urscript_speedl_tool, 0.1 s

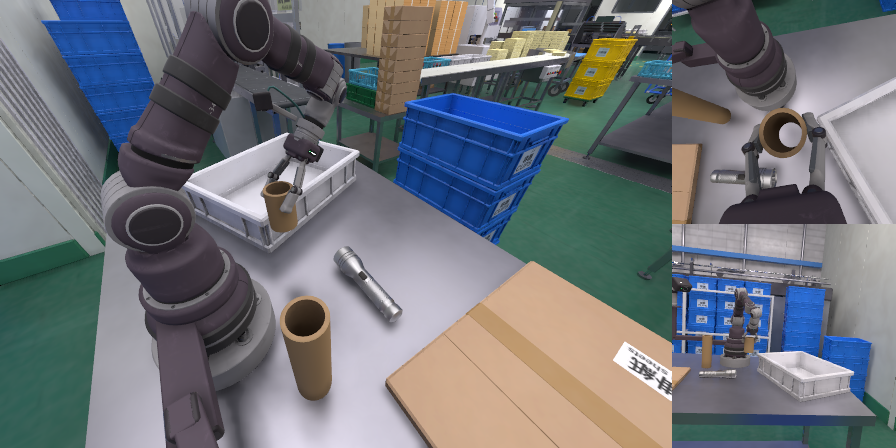R -97 227 347, -46 76 -45, -69 1 73, 47. Camera 1197, 0 64 77, 100 0 0

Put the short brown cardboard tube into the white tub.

speedl(in_tool([0.019, 0.172, -0.027, -0.48, 0.07, 0.54]), a=5)
rq_move(155)
